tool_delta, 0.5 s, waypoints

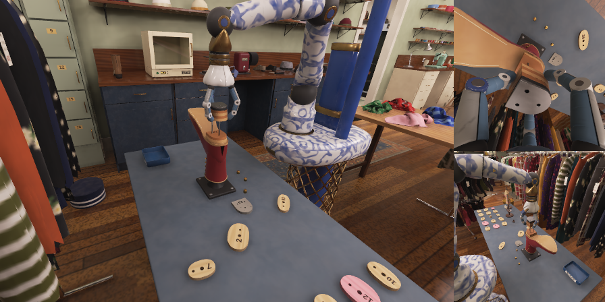R -20 214 671, 0 100 0, 47 0 -88, 55, tips 0 -34 146, 32 18 146, -31 18 146. Base. Camera 1257, 2 46 89, 100 -4 0

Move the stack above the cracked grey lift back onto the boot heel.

R499500504500500500485t500507498i490496497m510495498
